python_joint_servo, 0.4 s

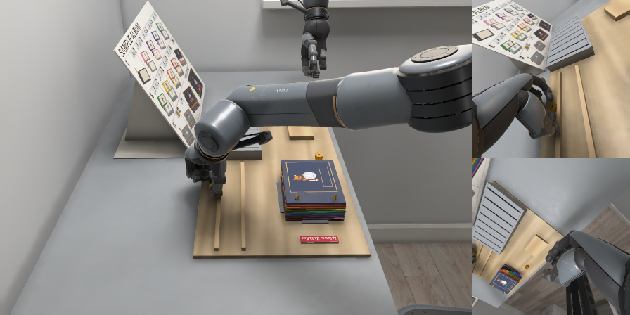R joints 38 90 -52 96 132 -71 87, 489 -330 150, -9 96 -26, 2 -26 -97, 15, tips 17 31 124, 25 63 125, 6 62 125, -13 40 66. L joints 70 25 -82 51 103 -36 -30, 700 30 14, 0 0 -100, -53 85 0, 12, tips 17 -27 107, 26 -66 109, 6 -44 75, -13 -40 67. Torso joints 671. Base. Camera 551 816 582, 10 -84 -53, -99 -11 -1
right.servo_j([0.660, 1.568, -0.913, 1.673, 2.297, -1.237, 1.527])
right.gripper.move(0.015)
right.move_thumb(0.017, 0.031, 0.124)
right.move_index(0.025, 0.063, 0.125)
right.move_middle(0.006, 0.062, 0.125)
right.move_ring(-0.013, 0.040, 0.066)
left.servo_j([1.215, 0.441, -1.430, 0.890, 1.806, -0.626, -0.531])
left.gripper.move(0.012)
left.move_thumb(0.017, -0.027, 0.107)
left.move_index(0.026, -0.066, 0.109)
left.move_middle(0.006, -0.044, 0.075)
left.move_ring(-0.013, -0.040, 0.067)
torso.move(0.671)
base.move(0.000, 0.000, 0.000)

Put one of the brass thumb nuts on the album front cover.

right.servo_j([0.660, 1.568, -0.913, 1.672, 2.297, -1.237, 1.526])
right.gripper.move(0.016)
right.move_ring(-0.013, 0.040, 0.067)
left.servo_j([1.215, 0.440, -1.430, 0.889, 1.806, -0.625, -0.531])
left.gripper.move(0.005)
left.move_thumb(0.017, -0.031, 0.107)
left.move_index(0.025, -0.061, 0.109)
